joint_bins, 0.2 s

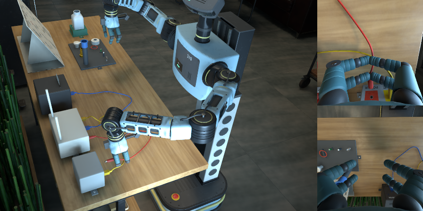R joints 105 89 -76 122 107 -114 -54, 336 -370 1040, 0 0 -100, 0 100 0, 54, tips 19 -35 118, 19 35 118, -19 35 118, -19 -36 118. L joints 90 45 -94 82 95 -91 -57, 519 246 870, -12 0 -99, 8 100 -1, 0, tips 19 3 108, 19 -5 110, -19 -7 106, -19 6 107. Torso joints 626. Base. Camera 815 1055 1863, -37 -68 -64, -90 43 7

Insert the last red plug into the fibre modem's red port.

128 128 128 128 128 128 128 124 128 128 128 128 128 128 128 128 128 128 128 128 127 120 128 115 127 127 123 0 128 128 128 128 128 128 128 128 128 128 128 128 128 128 128 128
